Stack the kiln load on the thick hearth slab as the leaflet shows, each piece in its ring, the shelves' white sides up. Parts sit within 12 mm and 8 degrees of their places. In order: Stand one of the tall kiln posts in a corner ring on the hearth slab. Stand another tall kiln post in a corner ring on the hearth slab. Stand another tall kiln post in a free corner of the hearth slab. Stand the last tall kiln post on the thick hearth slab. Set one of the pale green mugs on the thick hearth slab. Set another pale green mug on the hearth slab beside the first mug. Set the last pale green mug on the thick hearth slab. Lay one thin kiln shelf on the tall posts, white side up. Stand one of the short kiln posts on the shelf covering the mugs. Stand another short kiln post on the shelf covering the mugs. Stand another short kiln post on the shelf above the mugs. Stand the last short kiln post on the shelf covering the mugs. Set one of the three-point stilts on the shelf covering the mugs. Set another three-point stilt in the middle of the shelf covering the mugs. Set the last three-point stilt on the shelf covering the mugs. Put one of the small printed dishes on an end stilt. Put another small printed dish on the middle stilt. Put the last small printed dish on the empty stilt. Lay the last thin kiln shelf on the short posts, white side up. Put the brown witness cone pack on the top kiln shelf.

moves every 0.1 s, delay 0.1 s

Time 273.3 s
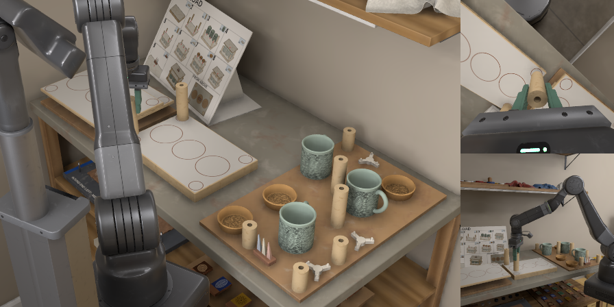C535 R428752653500600500400500505033e431642576

R500498499
hold
R501498498
hold
R502498498
hold
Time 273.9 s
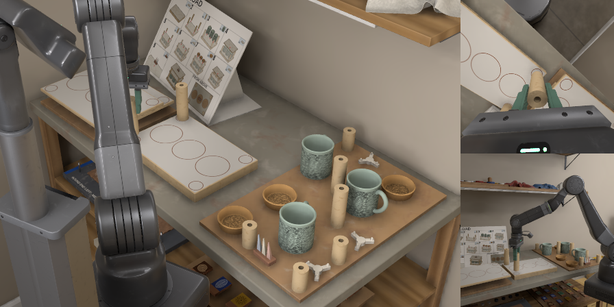C535 R429752652500600500400500505033e431642575

hold
hold
R500506499
R500513499501500500500
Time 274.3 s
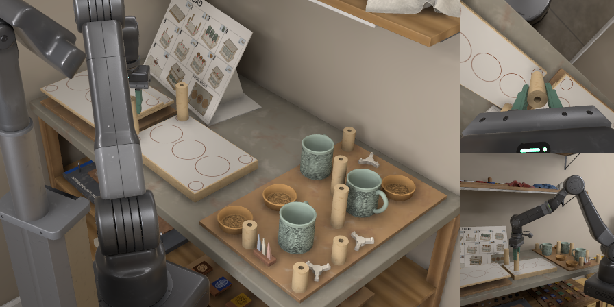C535 R429752652500600500400500505033e431642575

R500513499
R501509499500500500514
R501505499
hold
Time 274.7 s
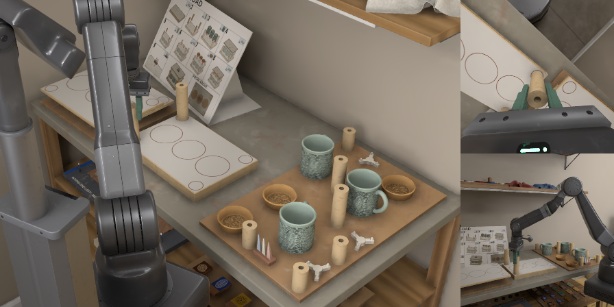C535 R429758653500600500400500505033e430644578

hold
hold
hold
hold
hold
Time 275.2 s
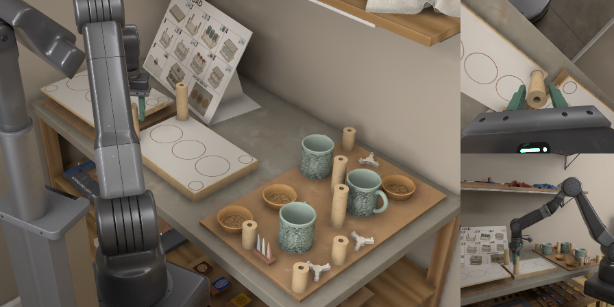C535 R429758653500600500400500505047e430644578

R500487498
R501475498
R503468497
R509467496500500500511
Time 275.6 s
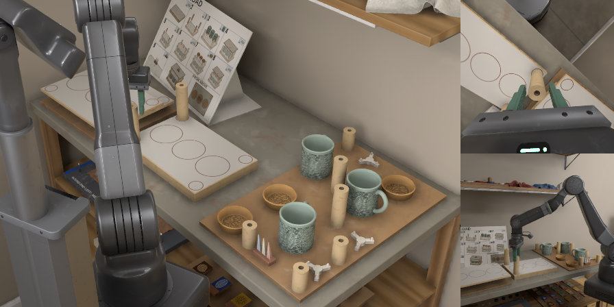C535 R429751652500600500400500505047e431642576

R523472491500499500500
R537481485
R546489481500498500500
R549493479500496500500
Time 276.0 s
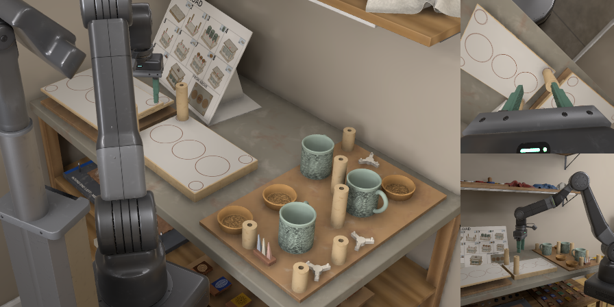C535 R441741648500600500400500504058e436636569

R550495479500496499500
R550496479500496499500
R551498479500496500500
R551499479500496500500
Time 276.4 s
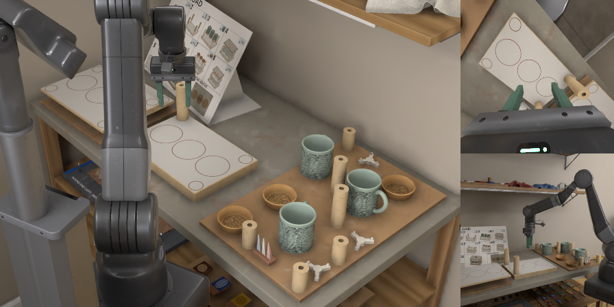C535 R463739640500600500400500498058e445632563

R550500479500496499500
R550500479500496499500
R550500480500496500500
R550500479500496500500
